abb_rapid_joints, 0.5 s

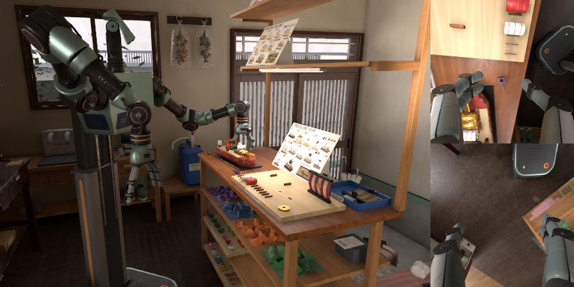R joints -28 137 122 116 -42 -58, 411 -361 243, 0 0 -100, 0 100 0, 126, tips 0 -75 146, 12 74 147, -12 74 147. L joints 18 48 92 50 -108 44, 476 487 167, 2 -2 -100, -74 -68 0, 65, tips 0 42 146, 12 -41 147, -12 -41 147. Torso joints 761. Base. Camera 920 -1077 593, -35 91 -24, 93 36 -1
T_ROB_R: MoveAbsJ [-28.1,136.7,121.8,116.2,-42.4,-57.7], vmax, fine, tool0;
T_ROB_R: g_MoveTo 126.1;
T_ROB_R: Set_thumb [0.0,-74.9,145.6];
T_ROB_R: Set_index [11.5,73.6,146.7];
T_ROB_R: Set_middle [-11.5,73.7,146.7];
T_ROB_L: MoveAbsJ [18.0,48.4,92.0,50.2,-108.0,44.5], vmax, fine, tool0;
T_ROB_L: g_MoveTo 65.2;
T_ROB_L: Set_thumb [0.0,41.6,145.6];
T_ROB_L: Set_index [11.5,-40.7,146.8];
T_ROB_L: Set_middle [-11.5,-40.7,146.8];
Set_torso [760.6];
Set_base [0.0,0.0,0.0];

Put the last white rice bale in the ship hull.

T_ROB_R: MoveAbsJ [-28.0,136.6,121.9,116.1,-42.5,-57.6], vmax, fine, tool0;
T_ROB_L: MoveAbsJ [23.2,26.5,86.2,26.5,-109.4,38.8], vmax, fine, tool0;
T_ROB_L: g_MoveTo 66.2;
T_ROB_L: Set_thumb [0.0,41.5,145.6];
T_ROB_L: Set_index [11.5,-40.2,146.8];
T_ROB_L: Set_middle [-11.5,-40.3,146.9];
Set_base [0.1,0.0,0.0];
